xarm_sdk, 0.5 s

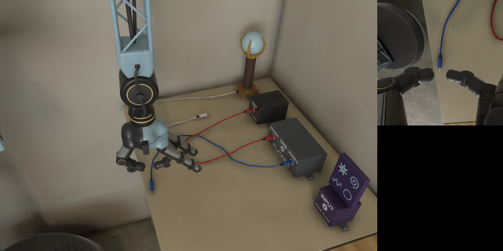R 458 -110 73, 0 0 -100, 92 -38 0, 21, tips 0 -23 158, 30 125 157, 0 21 160, -30 125 157. Base. Camera 258 -677 757, 37 65 -67, 86 -50 -1
arm.set_servo_cartesian([458.4, -109.9, 73.0, -180.0, -0.2, 67.6])
arm.set_gripper_position(119)
arm.move_thumb(0.0, -23.3, 158.3)
arm.move_index(30.3, 124.6, 157.1)
arm.move_middle(0.0, 21.3, 160.4)
arm.move_ring(-30.3, 124.6, 156.8)
base.move(0.0, 0.0, 0.0)

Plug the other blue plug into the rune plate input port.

arm.set_servo_cartesian([460.6, -107.9, 41.5, -180.4, -0.1, 67.6])
arm.set_gripper_position(121)
arm.move_thumb(0.0, -23.2, 158.3)
arm.move_index(30.3, 124.6, 157.2)
arm.move_middle(0.0, 22.2, 160.5)
arm.move_ring(-30.3, 124.9, 156.6)
